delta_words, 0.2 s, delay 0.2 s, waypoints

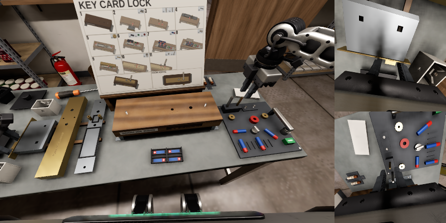R 303 356 364, 0 100 0, 12 0 -99, 24. L -550 453 188, 0 100 0, 13 0 -99, 42. Base. Head -1 53. Camera 468, 0 80 60, 100 0 0

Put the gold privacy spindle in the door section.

R down 3 away 1 tipaway 0 L up 1 tipaway 0 B500500500
